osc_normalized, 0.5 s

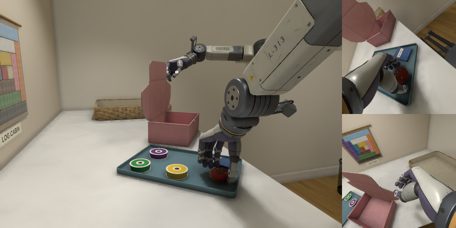R 688 -178 240, -10 76 -65, 99 14 0, 12, tips 15 34 124, 21 60 126, 4 60 126, -12 60 122, -27 62 109. L 352 280 26, 1 -2 -100, -61 79 -2, 67, tips 15 -6 124, 21 -88 125, 4 -88 125, -12 -88 122, -27 -88 110. Base. Camera 277 780 265, 39 -90 -20, -92 -40 1

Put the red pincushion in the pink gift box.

[0.000, 0.000, 0.000, 0.000, 0.000, 0.000, 0.76, 0.000, 0.000, 0.000, 0.000, 0.000, 0.000, 0.000, 0.000, 0.000, 0.000, 0.000, 0.000, 0.000, 0.000, 0.000, 0.002, -0.006, -0.052, 0.000, 0.000, 0.000, -0.39, 0.000, 0.000, 0.000, 0.000, 0.000, 0.000, 0.000, 0.000, 0.000, 0.000, 0.000, 0.000, 0.000, 0.000, 0.000, 0.000, 0.000, 0.000]
